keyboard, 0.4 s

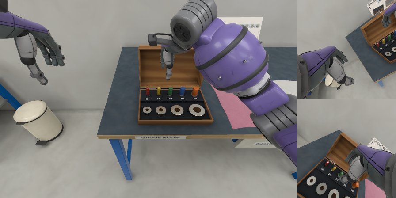R 64 275 412, 0 100 4, -10 -4 99, 51, tips 15 14 125, 21 79 125, 4 80 126, -12 80 122. L -239 186 282, -1 100 0, 0 0 -100, 61, tips 15 -9 125, 21 -84 125, 4 -85 125, -12 -85 122. Base. Head 0 46. Camera 1289, 0 72 70, 100 0 0

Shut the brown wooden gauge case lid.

R> d13 r52 w48 i1 e3
